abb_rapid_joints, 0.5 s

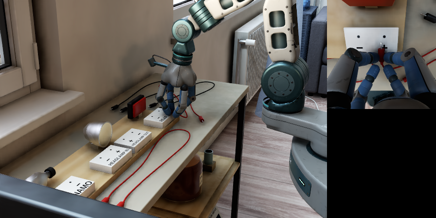R joints 41 -15 3 127 0 42 134, 483 -252 56, 13 -6 -99, -93 -35 -10, 18, tips 0 -19 157, 19 0 157, 0 19 157, -19 0 157. Torso joints 436. Base. Camera 517 1042 576, 0 -93 -37, -100 0 0
MoveAbsJ [40.8,-15.0,2.8,126.6,0.0,42.2,133.8], vmax, fine, tool0;
g_MoveTo 18.4;
Set_thumb [0.0,-18.5,157.1];
Set_index [18.9,0.0,157.2];
Set_middle [0.0,18.9,157.5];
Set_ring [-18.6,0.0,157.2];
Set_torso [435.8];
Set_base [0.0,0.0,0.0];

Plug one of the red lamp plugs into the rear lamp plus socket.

MoveAbsJ [48.0,-27.4,-6.7,145.5,1.9,14.4,138.0], vmax, fine, tool0;
g_MoveTo 21.6;
Set_thumb [0.0,-18.7,157.5];
Set_index [19.0,0.0,157.6];
Set_middle [0.0,20.9,158.0];
Set_ring [-18.2,0.0,156.8];
Set_torso [435.0];
